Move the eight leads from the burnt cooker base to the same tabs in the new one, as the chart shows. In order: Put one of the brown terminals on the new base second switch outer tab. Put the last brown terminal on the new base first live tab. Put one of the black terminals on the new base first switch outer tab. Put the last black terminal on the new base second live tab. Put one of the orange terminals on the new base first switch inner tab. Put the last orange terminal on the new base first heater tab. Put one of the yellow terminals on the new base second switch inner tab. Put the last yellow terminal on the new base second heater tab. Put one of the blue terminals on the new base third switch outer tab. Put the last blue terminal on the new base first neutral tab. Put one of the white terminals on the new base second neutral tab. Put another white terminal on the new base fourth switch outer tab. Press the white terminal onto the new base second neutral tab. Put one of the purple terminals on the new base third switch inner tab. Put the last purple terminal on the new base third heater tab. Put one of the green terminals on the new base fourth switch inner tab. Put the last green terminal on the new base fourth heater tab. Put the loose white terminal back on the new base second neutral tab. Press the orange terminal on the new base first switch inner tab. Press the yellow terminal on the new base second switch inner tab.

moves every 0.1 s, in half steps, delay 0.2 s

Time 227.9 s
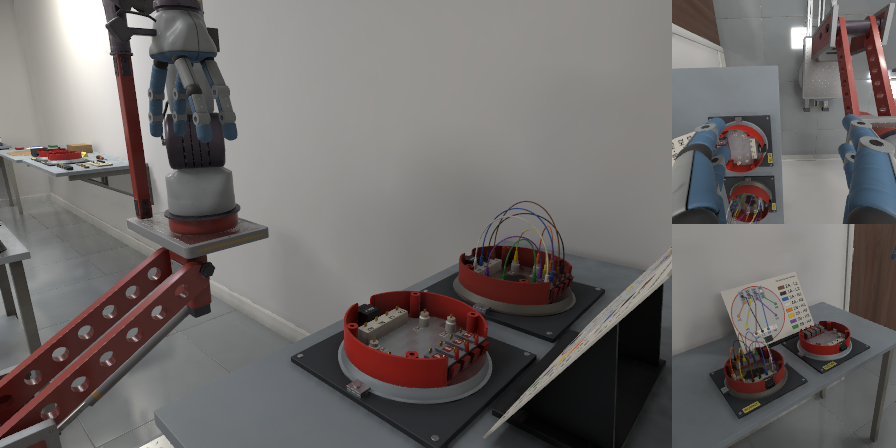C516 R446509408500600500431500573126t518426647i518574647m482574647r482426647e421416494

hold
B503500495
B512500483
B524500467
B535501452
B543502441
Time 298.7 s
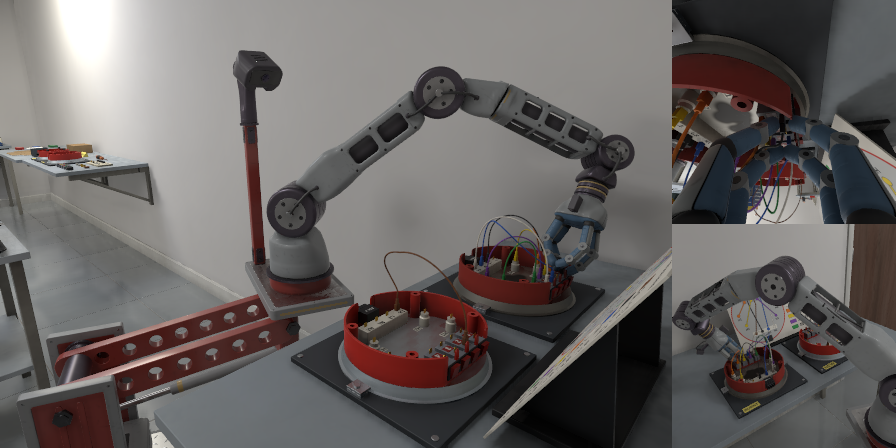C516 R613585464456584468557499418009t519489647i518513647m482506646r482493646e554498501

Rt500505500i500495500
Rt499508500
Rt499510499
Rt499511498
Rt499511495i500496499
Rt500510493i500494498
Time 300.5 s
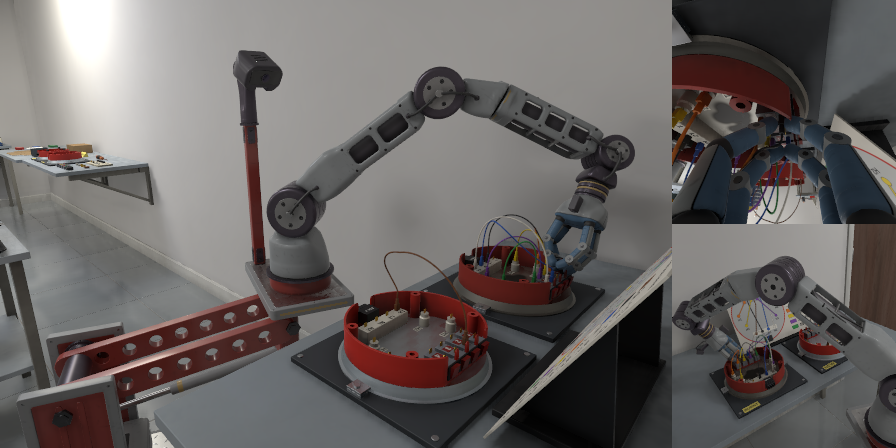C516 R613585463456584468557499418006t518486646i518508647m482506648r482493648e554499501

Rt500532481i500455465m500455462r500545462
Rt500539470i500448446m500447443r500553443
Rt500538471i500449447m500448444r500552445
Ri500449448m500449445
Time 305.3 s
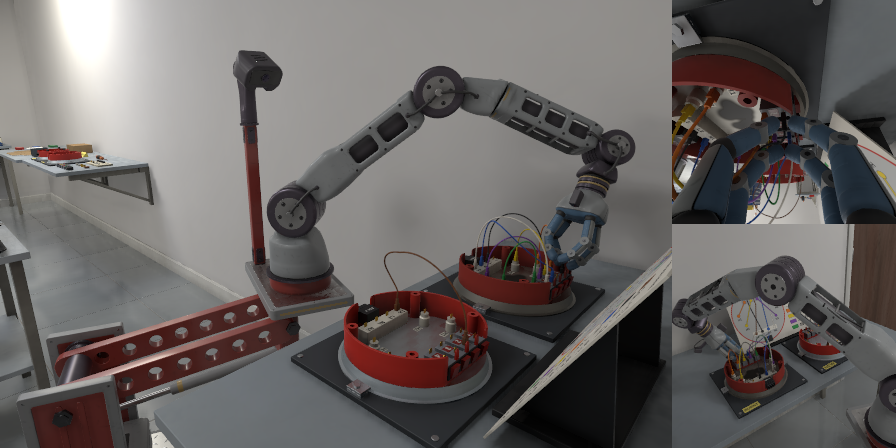C516 R613583464456584468557499418008t519488646i518513647m482508647r482492646e554498501

hold
Rt500504500i500499500
Ri500492499
Rt500503500i500488499
Rt500504500i500494499
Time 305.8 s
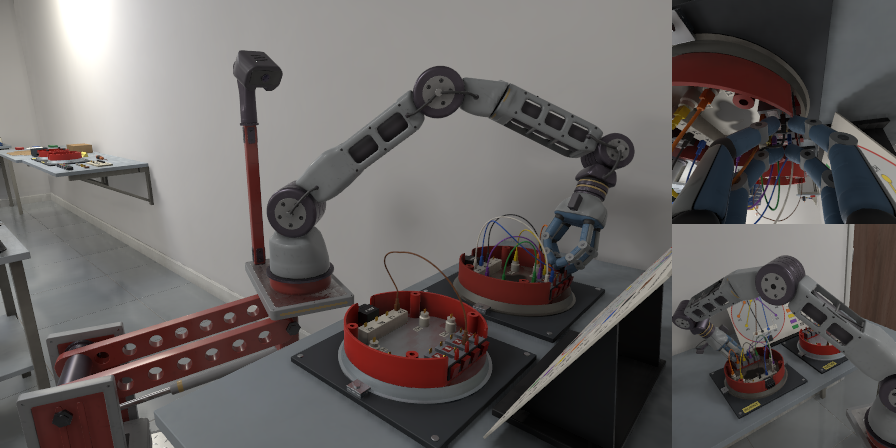C516 R613584464455584468557499418007t519490647i518512647m482508647r482492646e554498501

Rt499506499i500495499
Rt499508498i500495497
Rt499509496i500494496
Rt500509495i500493495
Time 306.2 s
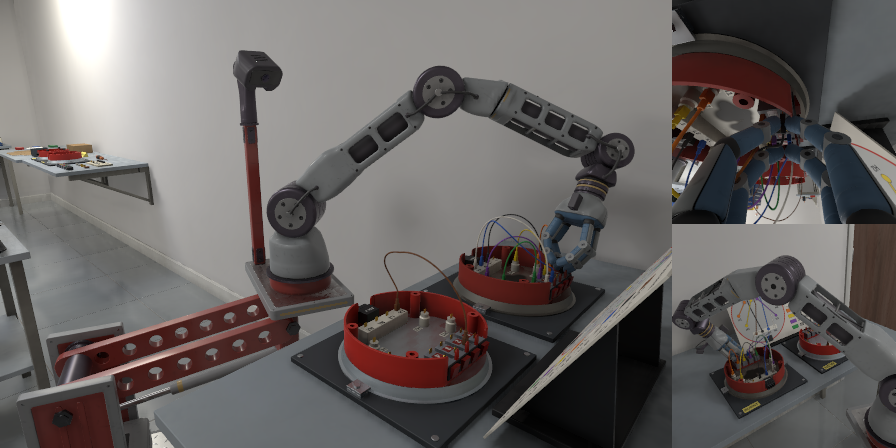C516 R613584464455584468557499418002t518491648i518509648m482508647r482492646e554498501

Rt500509494i500492494
Rt501509494i500491494
hold
hold
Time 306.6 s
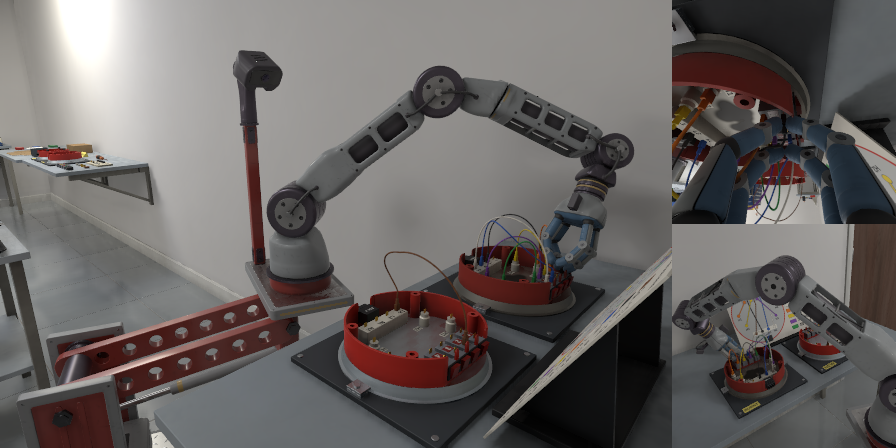C516 R612584464455584468557499418002t518492646i518509645m482508647r482493646e554498501

Rt500498501i500503501m500498500r500501500
Rm500495500r500504500
hold
Rm500494500r500505500
Ri500501501m500493500r500506500
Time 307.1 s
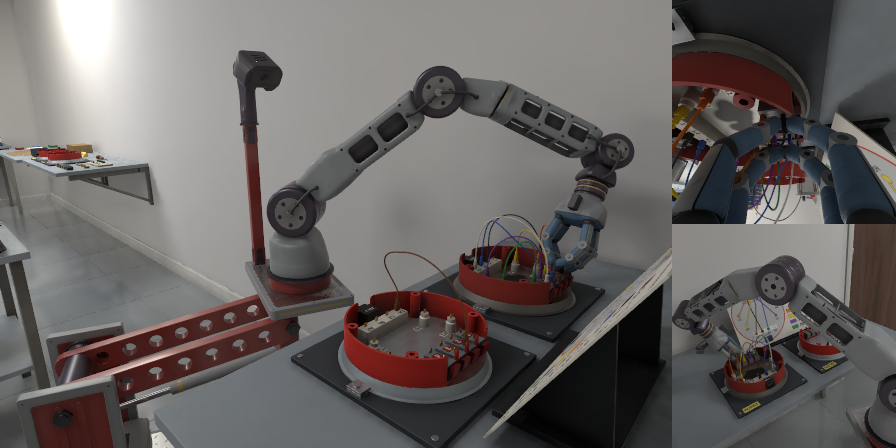C516 R613584464455584468557499418006t519490647i518511646m482507647r482493647e554498501

Rt500509496i500490496m500487493r500513494
Rt500525486i500467480m500464474r500536475
Rt500538473i500452460m500450450r500550451
Rt500540468i500451453m500447443r500552443
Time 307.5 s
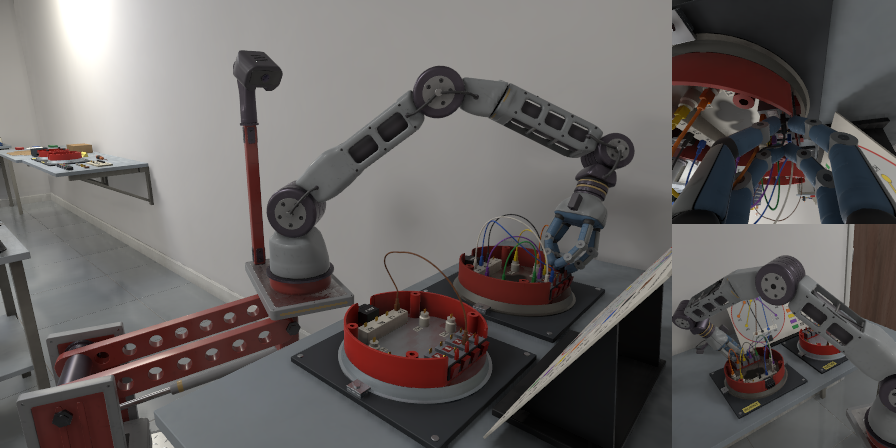C516 R612584464455584468557499418002t518491646i518509645m482505648r482494648e554498501

Ri500452454m500448444r500552444
Ri500452455r500551445
Ri500453456r500551446
hold
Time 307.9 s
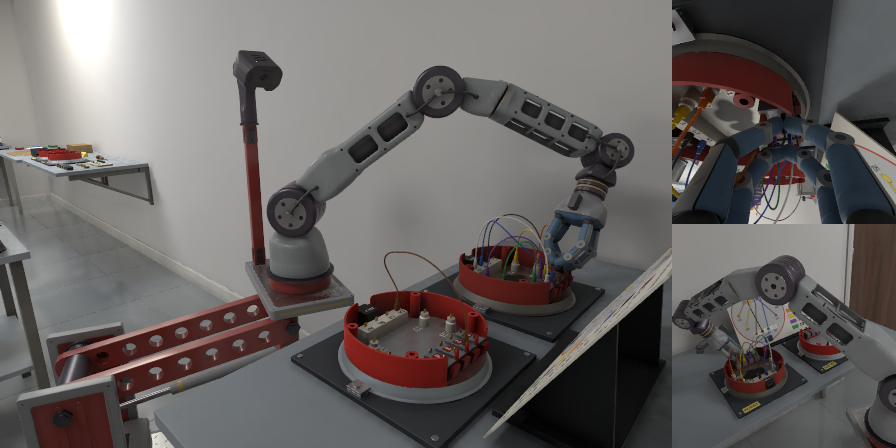C516 R613584464455584468557499418000t518493646i518507643m482504647r482496646e553498501

Rm500459466r500540467
Rm500497497r500501498
Rm500504500r500496500
Rm500503500
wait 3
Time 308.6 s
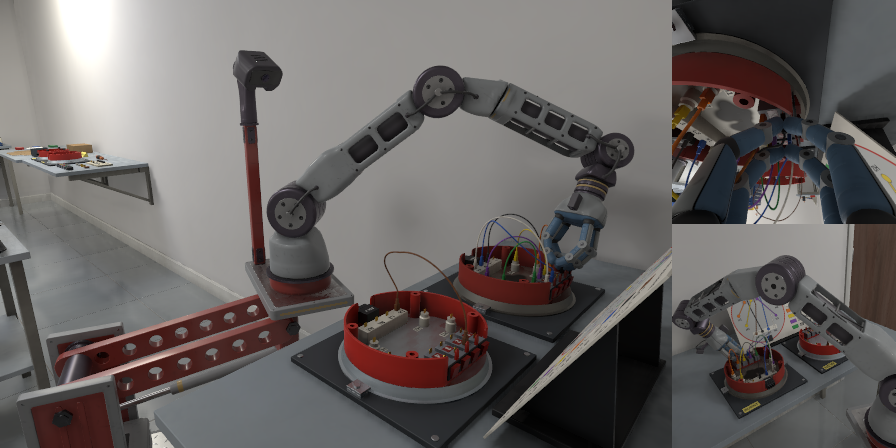C516 R613584464455584468557499418000t518493646i518507643m482508647r482493646e553498501

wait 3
R500502498502498502500
R499502496504498501500
R499508496502498502500
R497516496
R498520498
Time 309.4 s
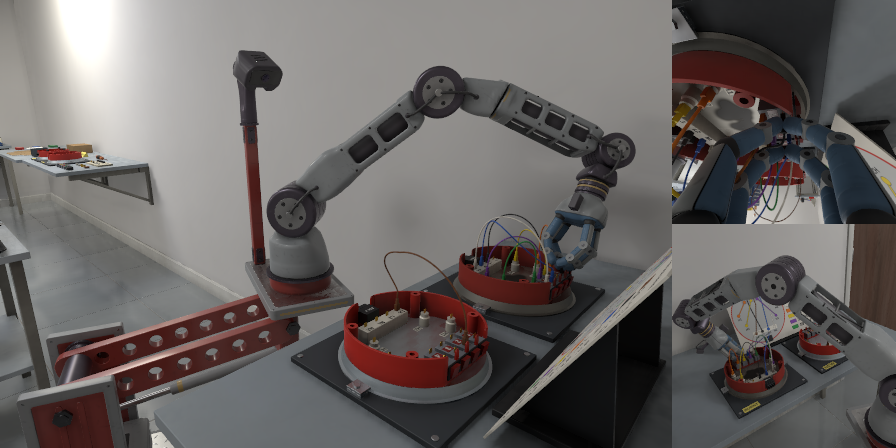C516 R613584463455584469558501419000t518493646i518507643m482508647r482493646e554498500

R499522496
R499520496
hold
hold
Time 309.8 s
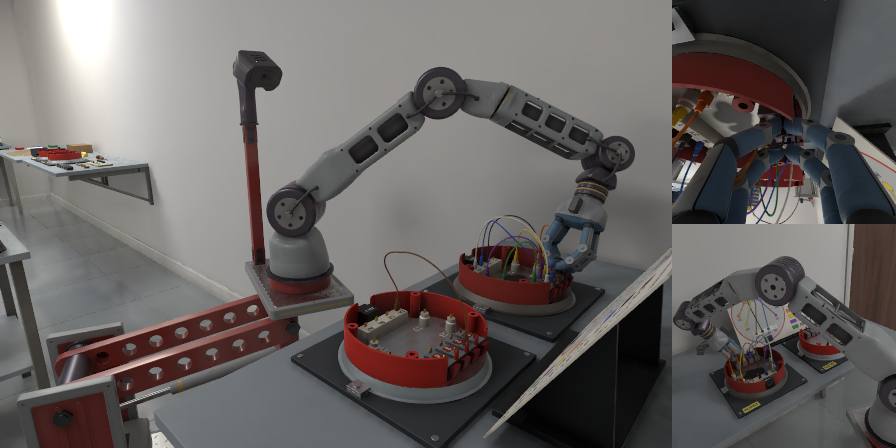C516 R613586464455584469558501419000t517493645i518507643m482508647r482493646e554499500

hold
R497506496
R499498496
R499496496
hold
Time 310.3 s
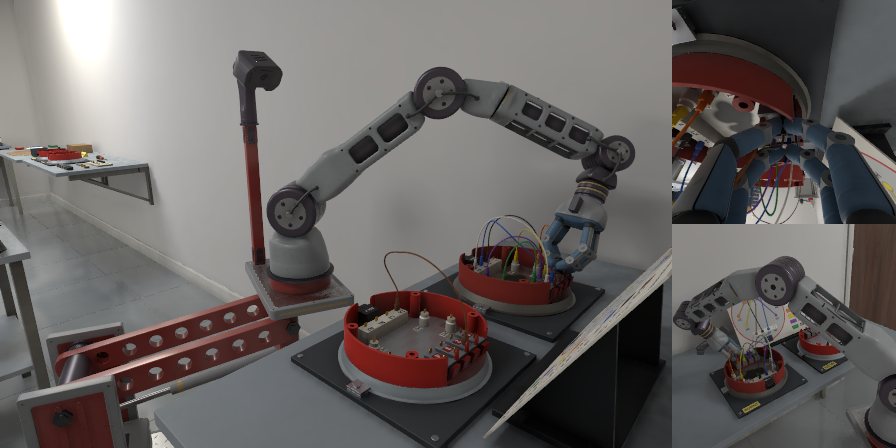C516 R613585464455584469558502419000t518493645i518507643m482508647r482493646e554499500

hold
Rt500525484i500466476
Rt500493500i500504500
Rt500490500i500515502
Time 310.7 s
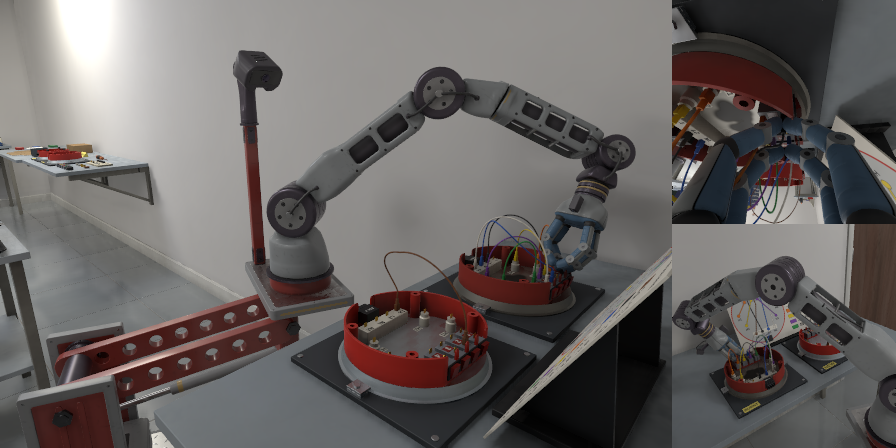C516 R613585464455584469559501419000t518492646i518507643m482508647r482493646e554499500

Rt500490499
Rt500495499i500516502
Rt500501501i500501501
Rt500506502i500494500
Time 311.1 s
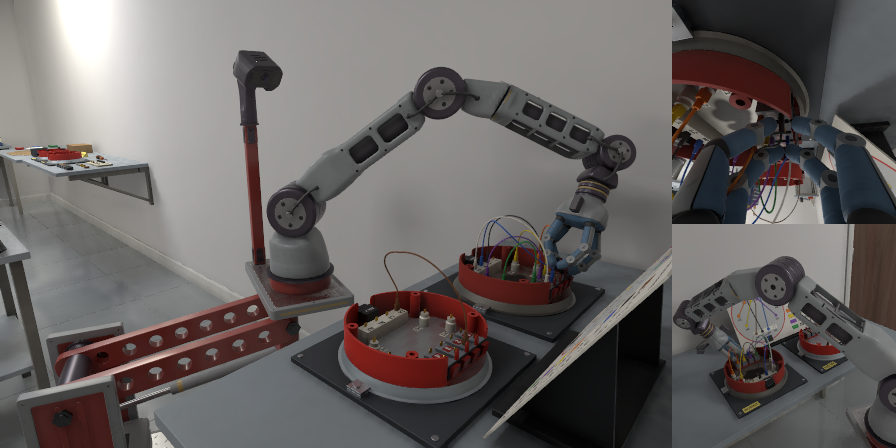C516 R613585463455584469558501419020t518485644i518520645m482508647r482492646e554499500

Rt500506502i500491500
hold
Rt500503500
Rt500503500i500498500
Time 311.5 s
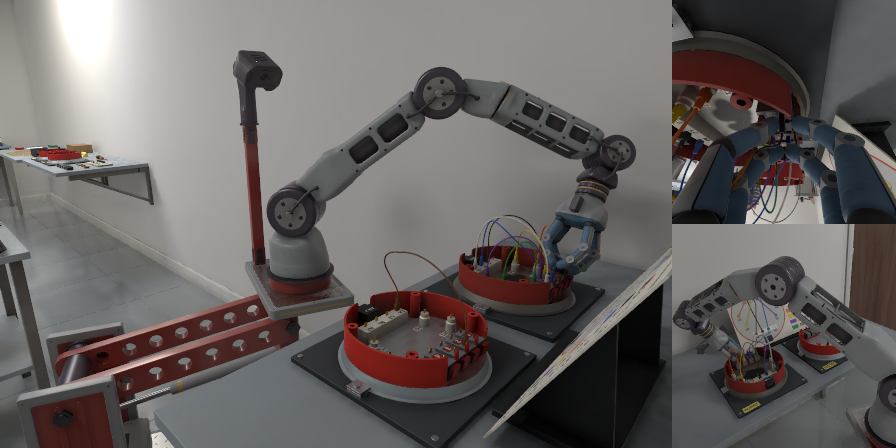C516 R612585463455584469558501419009t518489646i518514645m482508647r482492646e554499500

Ri500497500
Ri500495499
R500502502498502498500i500494499
R500504502497504496500i500493498
R500504502498502498500i500492497
Ri500490496
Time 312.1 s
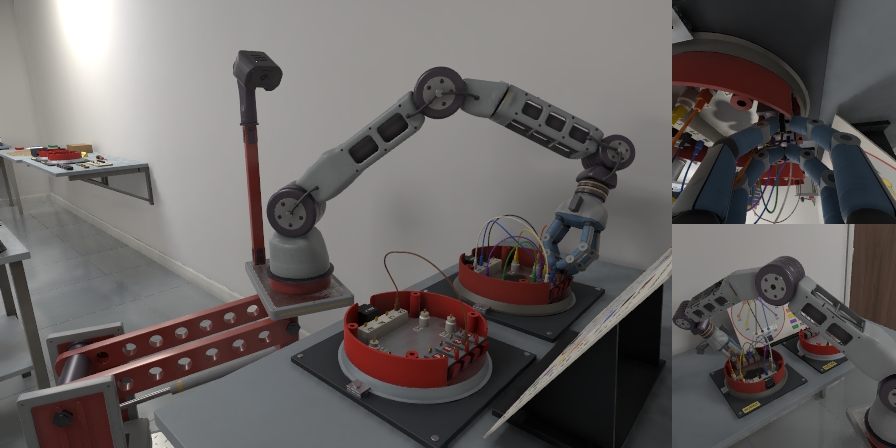C516 R613585463456584469557499418009t518489647i518514646m482508647r482492646e554498501

Rt500503499i500490495
Ri500489493
hold
Ri500495497
